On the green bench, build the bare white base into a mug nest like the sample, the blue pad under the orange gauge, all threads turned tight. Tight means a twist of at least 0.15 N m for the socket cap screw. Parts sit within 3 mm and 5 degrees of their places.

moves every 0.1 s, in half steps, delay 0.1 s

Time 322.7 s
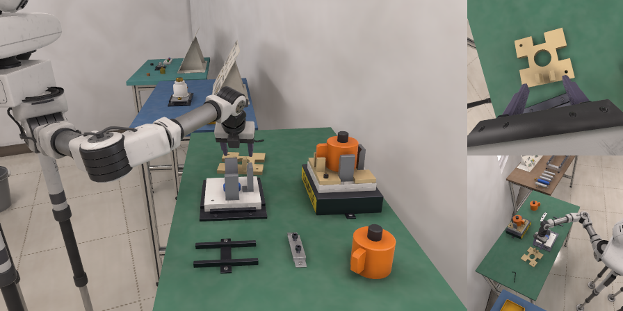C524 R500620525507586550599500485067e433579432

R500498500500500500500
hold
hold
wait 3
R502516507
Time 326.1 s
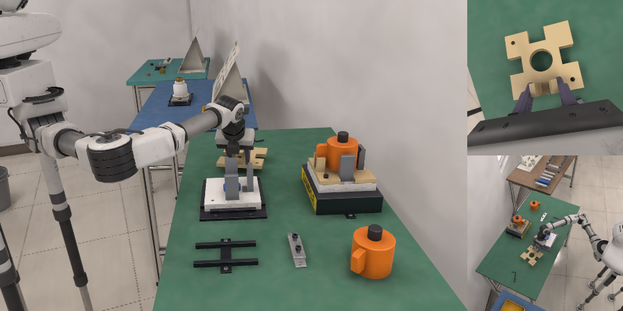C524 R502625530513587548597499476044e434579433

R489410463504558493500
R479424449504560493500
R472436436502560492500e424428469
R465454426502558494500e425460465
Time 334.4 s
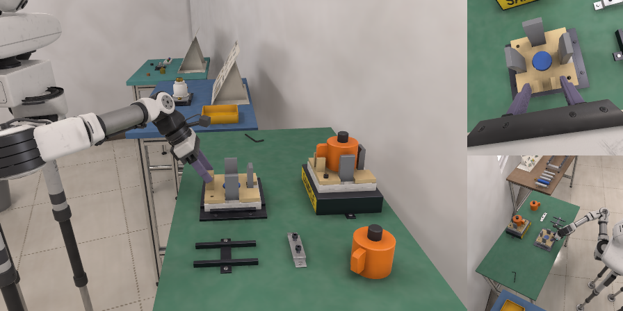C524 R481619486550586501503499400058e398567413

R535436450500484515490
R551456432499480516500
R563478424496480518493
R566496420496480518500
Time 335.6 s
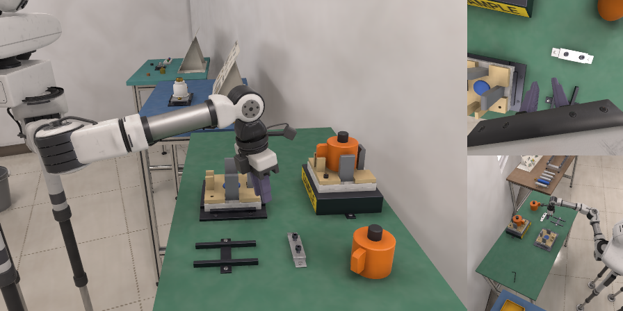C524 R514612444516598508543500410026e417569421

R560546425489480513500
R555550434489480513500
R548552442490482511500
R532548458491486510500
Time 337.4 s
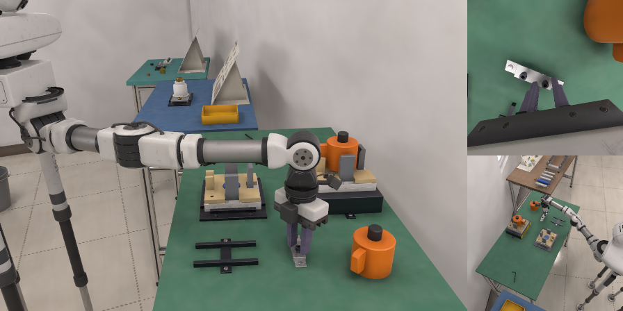C524 R532632423500600500563500422026e445580447

hold
R501500498500500500474
hold
R500500500
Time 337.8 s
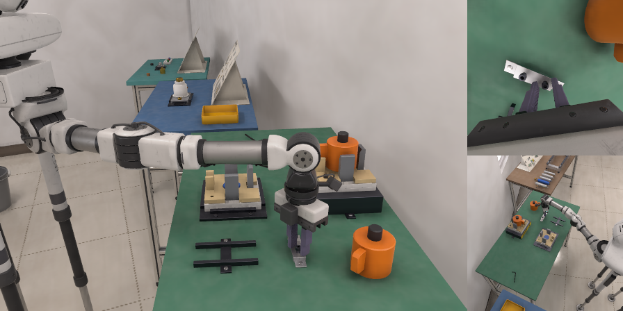C524 R532633423500600500562500422026e445580447

hold
hold
hold
hold
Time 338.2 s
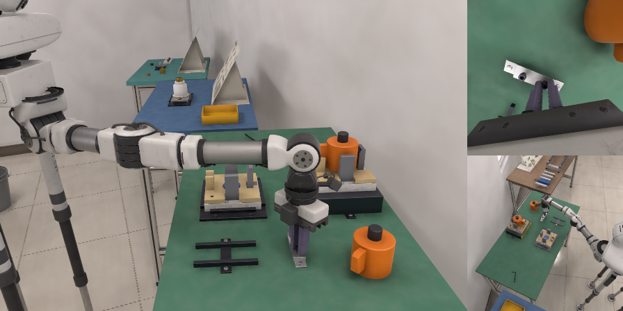C524 R532633423500600500563500422012e445580447

hold
R500480500
R497456503500496500500
R484434516500474500500
R469426532502450501500
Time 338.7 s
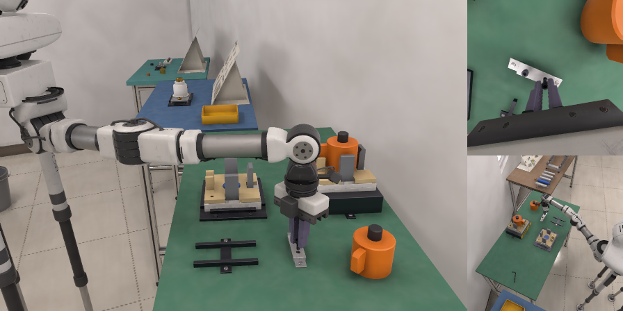C524 R532627424500600500565500424012e445578447

R456420545502430501500
R449420553502418501500
R446424558501414503500
R443428559501414503500
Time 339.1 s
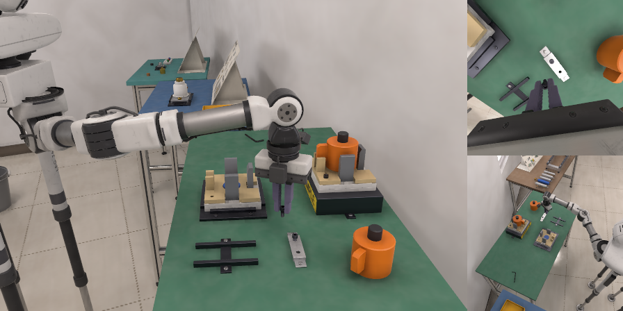C524 R524613432501600499591499459012e434569435

R440432563501414503500
R437436566502412501500
R434442569502412501500
R431450570501414503500
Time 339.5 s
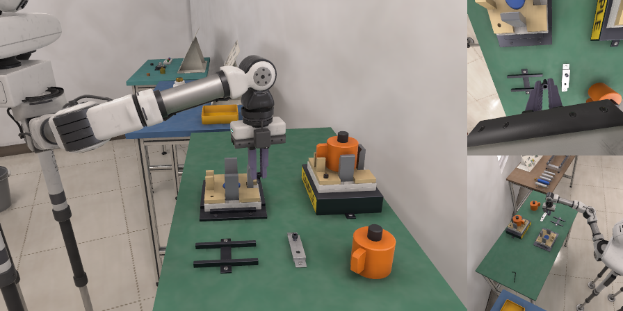C524 R512598445501600499598500521012e425561429

R428464573501414503500
R427480575501412503500e466486483
R430510574501412503500e468496481
R436540570501414503500
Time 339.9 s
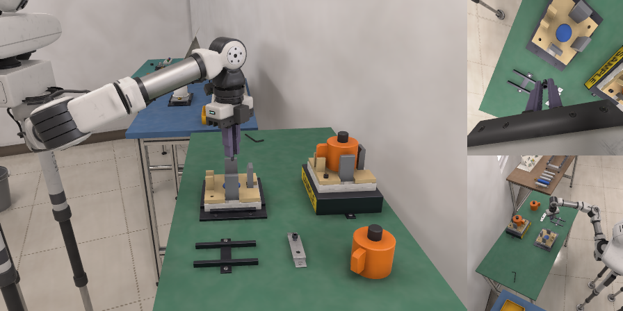C524 R495591461501600499561500579012e417558425

R448572557502414501500e484534478
R462590540502412501500e483532480
R475598526502416501500e493544483
R487596515502422501500e500556485
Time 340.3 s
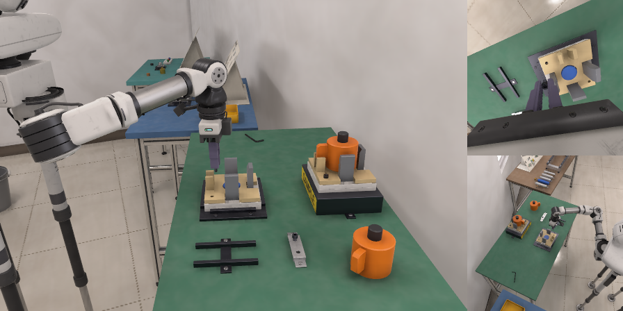C524 R485606472500600499502501600012e412562420

R493576508502440501500
R497552503500458500500
R499526502500478500500
hold
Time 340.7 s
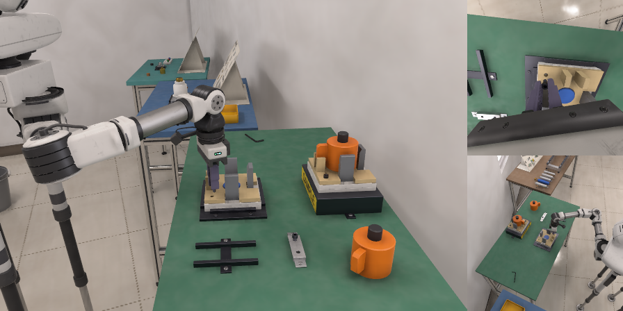C524 R484620473500600500466500594012e412572418

R500500500
hold
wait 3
R498502499500492500500
R496502501500484500500
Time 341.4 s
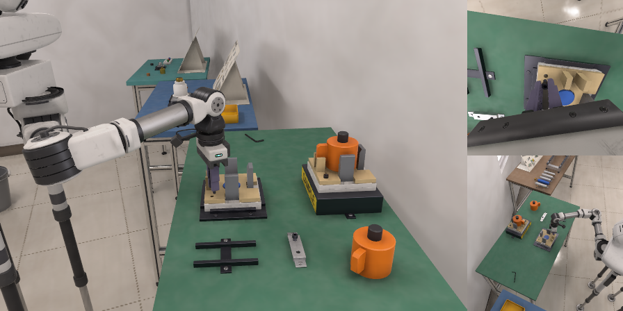C524 R484621473500600500463500593012e412573418

R493504502500478500500
R493506502500476500500
R496506501500482500500
R498506499500488500500
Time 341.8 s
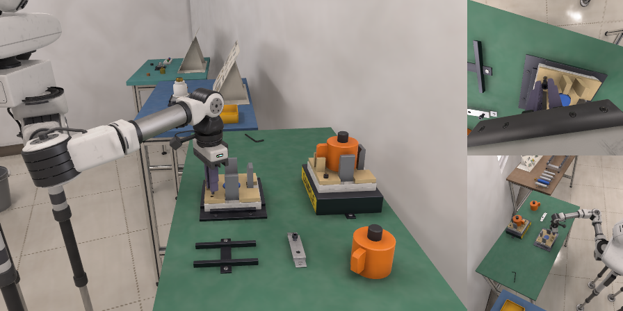C524 R483622473500600500452500588012e412574417

R498506499
R500510500
R500512500
R500512500
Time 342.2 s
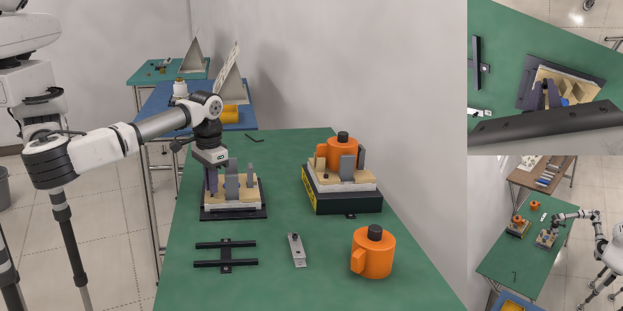C524 R482623473500600500445500584012e412575417

R500512500
R500514500
hold
R499504502
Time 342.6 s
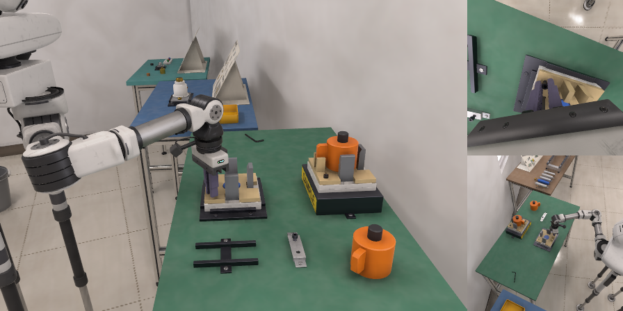C524 R482626473500600500446500584012e412576417

hold
hold
R499502502500548500500
R499502502500596500500
R499502502500618500500
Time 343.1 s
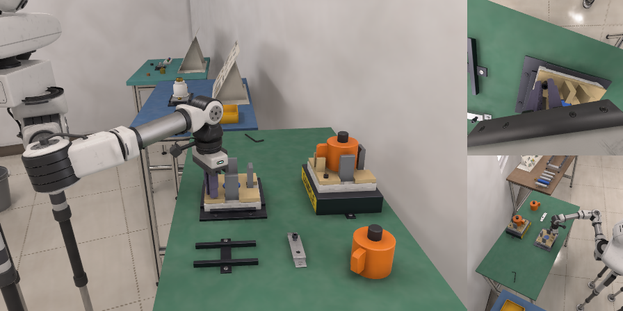C524 R482626473500600500456500590012e412576417

R499502502500620500500
R499502502502620501500
R500502500502618501500
R500502500500618500500
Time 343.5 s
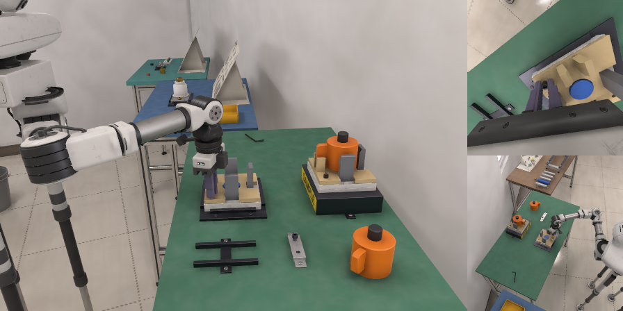C524 R482626473500600500540500592012e411572417

R500502500500620500500
R499502502500620500500
R500502500502620501500
R500502500502618501500
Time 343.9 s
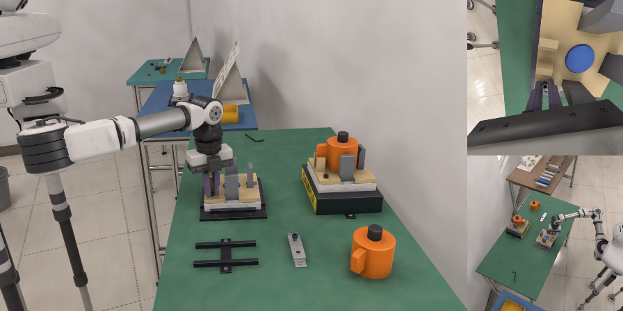C524 R482626473500600500592500539012e411567418

R498502499500618500500
R498502499499620502500
R498502499499620502500
R498502499499618502500
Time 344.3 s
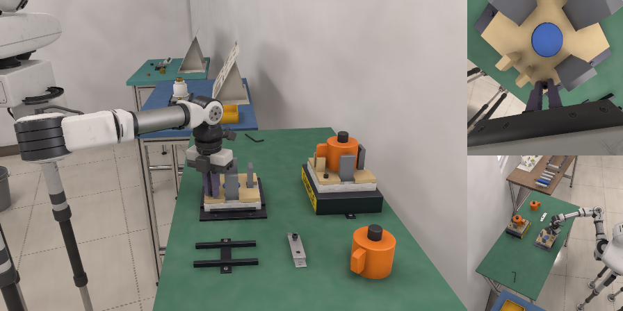C524 R482626473500600500589500455012e410562419

R498502499500618500500e497492501
R497502501500620500500
R497502501499620502500e499488504
R497502501499620502500e503506499
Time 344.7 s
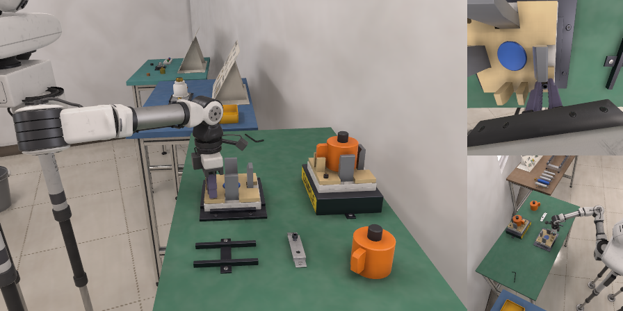C524 R482627473500600500513500401012e409558420

R498502499502620501500
R497502501502618501500e502502501
R497502501499618502500e503508499
R497500501499620502500
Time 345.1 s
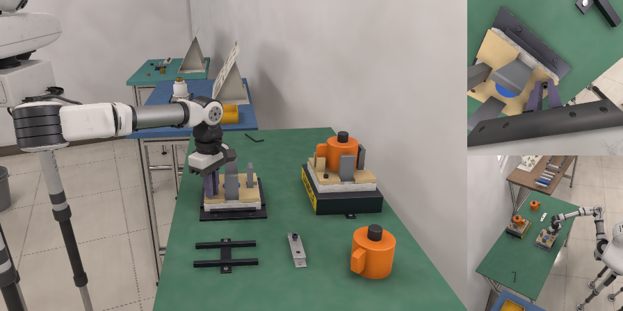C524 R482627473500600500433500426012e409558420

R497500501500620500500e500500500
R497500501500618500500e501506498
R497500501502614501500
R499500502502588501500
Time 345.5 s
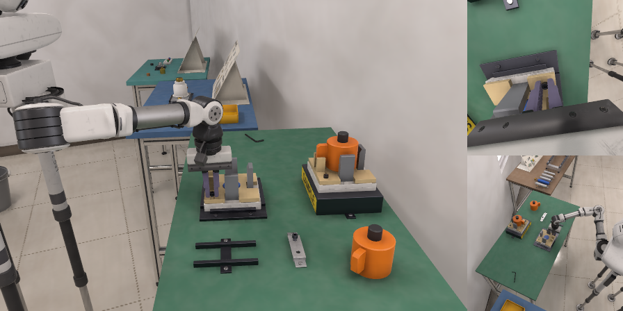C524 R482627473500600499400500493012e409558420

R499500502501558503500
R499500502499542502500
R499500502500538500500
R497500501500538500500e497474510
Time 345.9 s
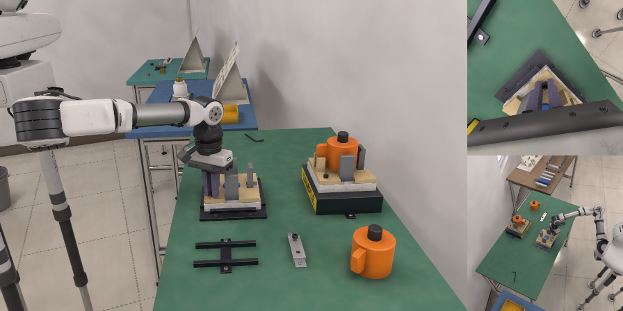C524 R482627473500600500414500552012e409555421

R497502501500536500510e496430532
R498500499500524500507e497430535
hold
hold
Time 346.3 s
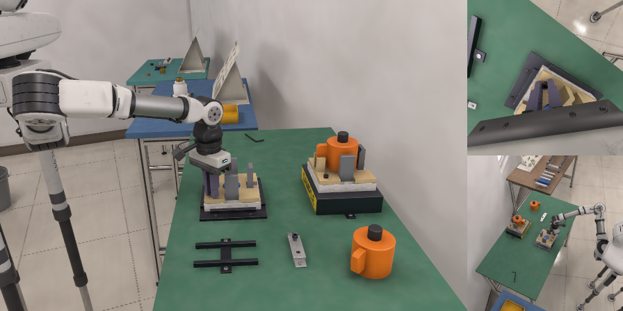C524 R482627473500600500429500571014e409544426

R500500500
hold
hold
hold
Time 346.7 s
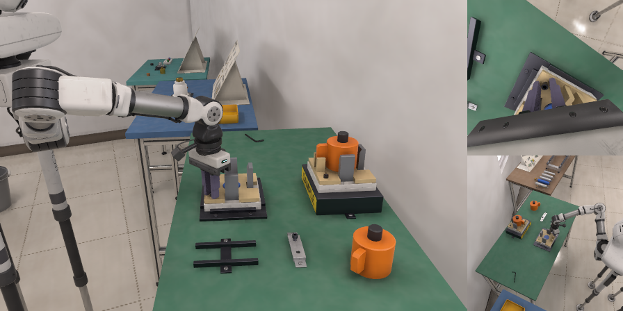C524 R482627473500600500430500571019e409544427

hold
R500500500500452500500e504564470
R502500501500402500500e505592458
R503502499502382501500
R500500500500380500500
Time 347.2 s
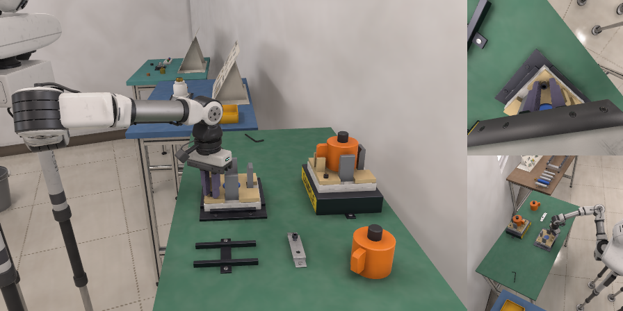C524 R482627474500600500415500553019e409554422

R499500502500380500500
R500500500500380500500e502534488
R500500500500380500500
R500500500501380498500
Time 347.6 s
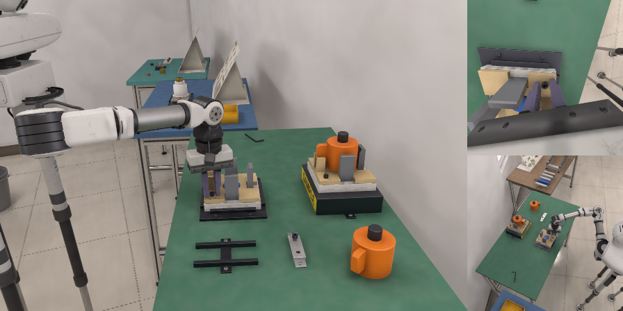C524 R482627473499600500409499459019e410561419

R500500500501380498500
R501500498500382500500
R500500500498380499500e503512499
R499500502500380500500
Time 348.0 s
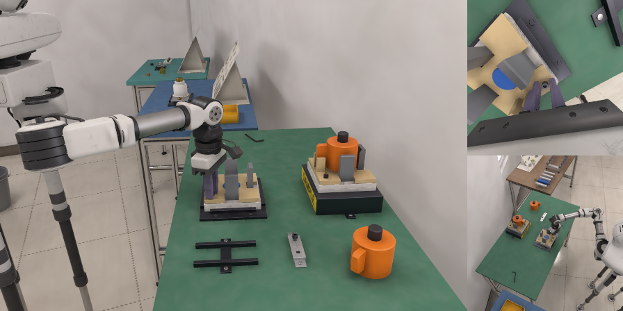C524 R482627473500600500472500404019e410567418

R500500500500380500500
R501500498500380500500
R500502500500380500500
R499500502500380500500
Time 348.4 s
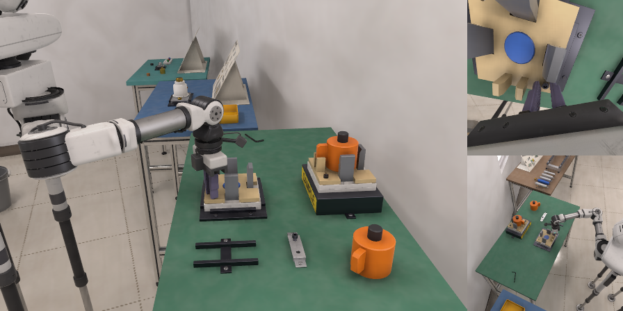C524 R482627473500600500547500412019e411570417

R502500501501380498500
R500500500500380500500
R500500500500380500500
R500500500500380500500
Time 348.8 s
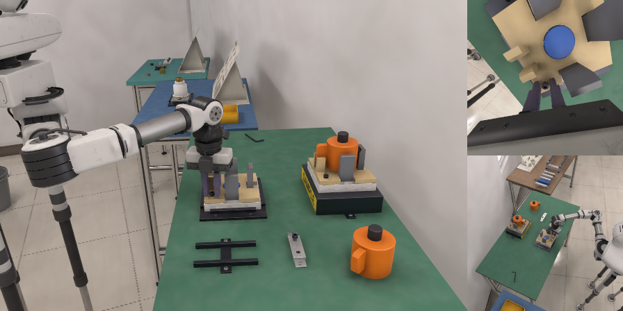C524 R482627473500600500599500490019e411574417

R500500500500380500500
R500500500500380500500e504524499
R500500500500380500500
R500502500500382500500
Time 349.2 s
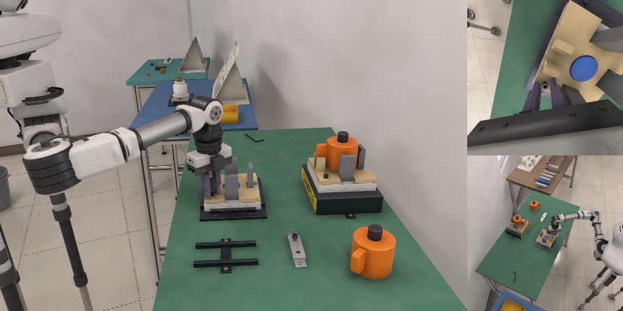C524 R482627473500600500572500570019e412578417

R500500500500380500500
R500500500500380500500
R500500500498380499500
R500500500498388499481
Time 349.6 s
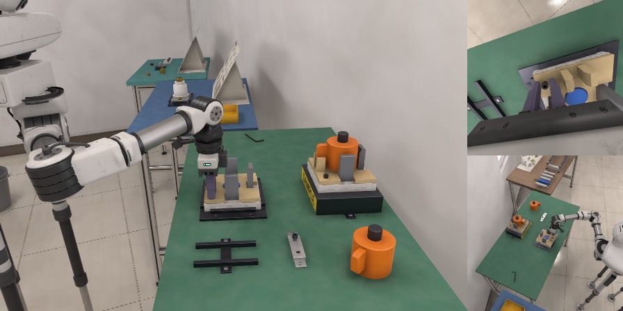C524 R482627473500600500493500600019e412581417

R499500502500428500500
hold
R500500500500496500500
hold
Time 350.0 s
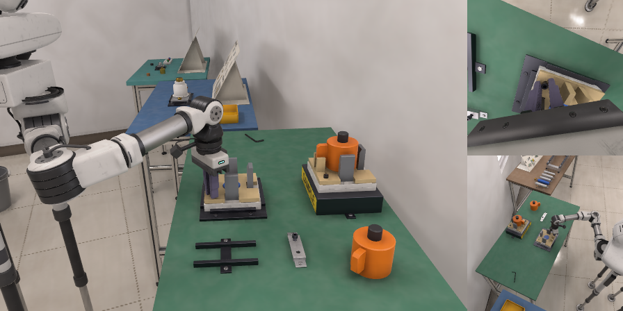C524 R482627473500600500443500582012e413582417

hold
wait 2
R499500502500508500500
R499500502500548500500
R499500502500592500500
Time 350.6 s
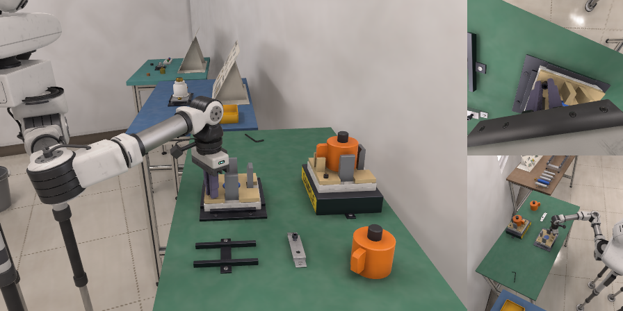C524 R482627473500600500444500583012e413582417

R499500502500616500500e500498500
R499500502502622501500
R499500502502622501500
R499500502500622500500
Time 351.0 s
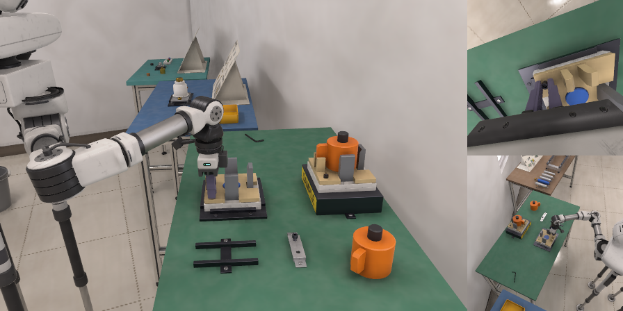C524 R482627473500600500516500599012e412581417

R499500502500620500500
R499500502500620500500
R499500502502620501500
R499500502502620501500
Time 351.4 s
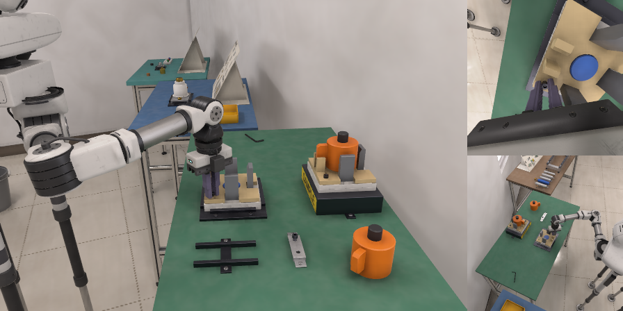C524 R482627473500600499586500551012e412578417

R499500502500620500500
R499500502500620500500
R499500502500622500500
R499500502500622500500
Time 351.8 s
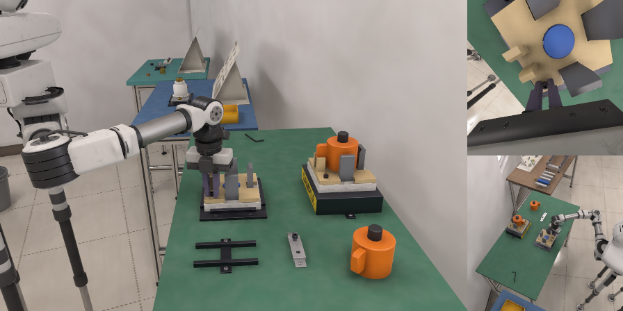C524 R482627473500600500595500468012e411574417

R499500502500620500500
R499500502500620500500
R499498502500620500500
R499498502500620500500
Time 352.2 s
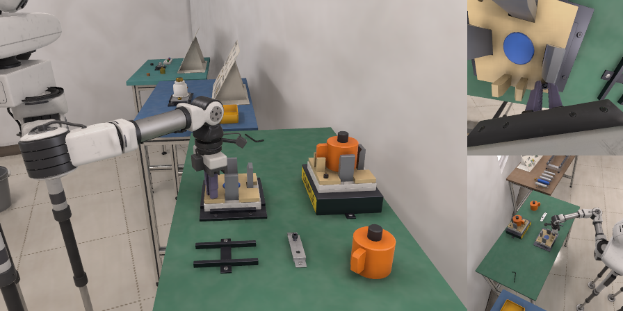C524 R482627473500600499536500407012e411569418

R499498502500620500500
R500498500500622500500
R500498500500622500500
R500498500500620500500
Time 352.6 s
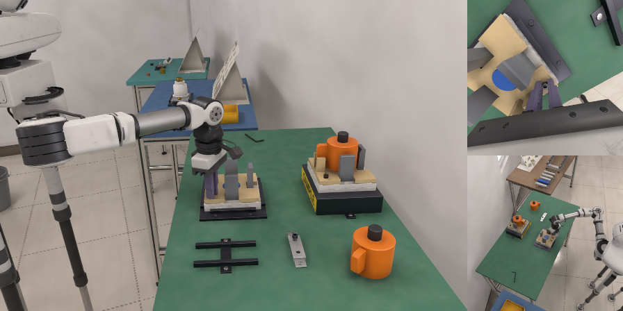C524 R482627473500600500451500413012e410564419

R499498502500620500500
R499498502500620500500
R499498502500620500500e498500499
R498498499500614500500
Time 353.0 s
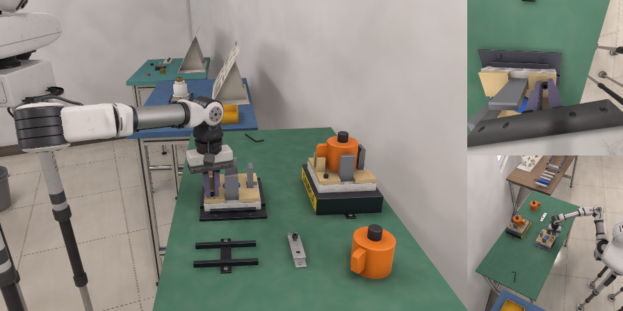C524 R482627473500600500402500482012e410557421

R498498499500586500500e498498499
R498498499500556500500
R499498502500538500500
R500498500500534500500
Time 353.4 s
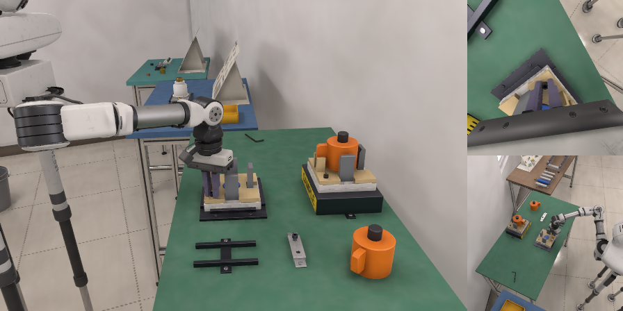C524 R482627473500600500410500544012e409557421

R498498499500534500500
R497498501500536500500e496450520
R497498501500530500510e495412542
R498498499500516500507e495432534
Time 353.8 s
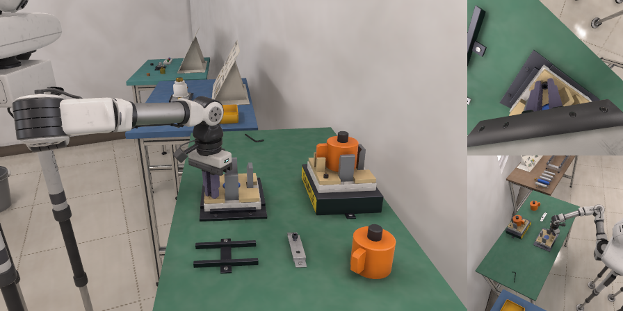C524 R482627473500600500424500565012e409552423

hold
hold
hold
hold
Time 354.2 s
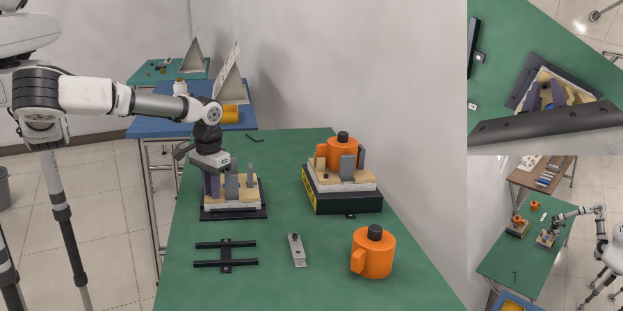C524 R482627473500600500429500571022e408543427

hold
hold
hold
R499500502500452500500e504564468
R499500502500404500500e506592456
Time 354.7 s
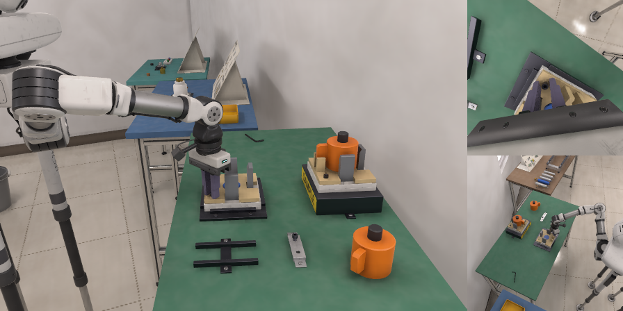C524 R482626473500600499427500568019e408543427

R501502498500382500500
R501500498500380500500
R500500500500380500500
R500502500500380500500e505536491
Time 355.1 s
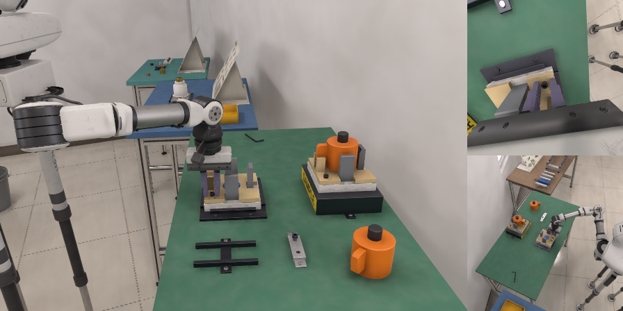C524 R482626473500600500400500491019e409558420

R502502501500380500500
R502500501500380500500
R500498500500380500500
R500500500501382498500
